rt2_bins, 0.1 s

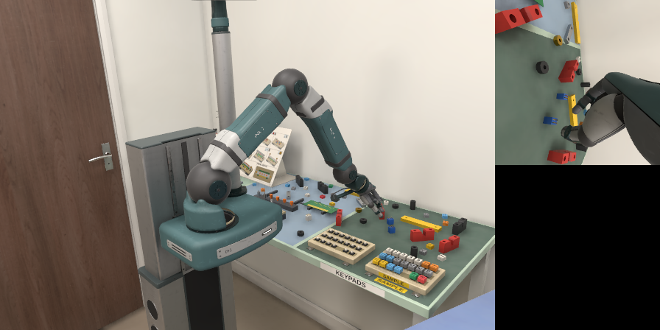R 207 611 946, 51 25 -82, -40 91 3, 14, tips 15 26 124, 15 67 125, 6 43 74. Base. Camera 806 -522 1518, -72 63 -30, 67 74 -6

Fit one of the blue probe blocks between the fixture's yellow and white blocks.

0 134 136 119 129 122 131 201 128 128 128 128 128 128 128 128 128 128 128 128
